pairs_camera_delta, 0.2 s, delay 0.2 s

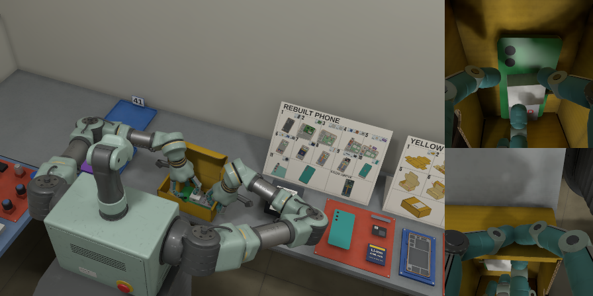R -19 208 1625, -28 55 79, -79 33 -51, 6, tips 0 -11 143, 7 -1 141, -13 8 145. L -128 153 1671, 15 70 70, -11 -69 71, 41, tips 0 29 147, 25 -14 147, -25 -14 147. Base. Camera 2151, 6 -71 -71

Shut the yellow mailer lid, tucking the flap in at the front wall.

R: position x=+0 y=+0 z=+0 rotation rx=+0.1 ry=-0.1 rz=+0.0 grip=-6 thumb thumb_x=+0 thumb_y=+9 thumb_z=-5 index index_x=-12 index_y=-2 index_z=-7 middle middle_x=+19 middle_y=-11 middle_z=-12 | L: position x=+9 y=+1 z=-1 rotation rx=-2.5 ry=+0.8 rz=-0.6 grip=+14 thumb thumb_x=+0 thumb_y=+8 thumb_z=+0 index index_x=+7 index_y=-4 index_z=+0 middle middle_x=-7 middle_y=-4 middle_z=+0 | base forward=+0 left=+0 turn_left=+0.0
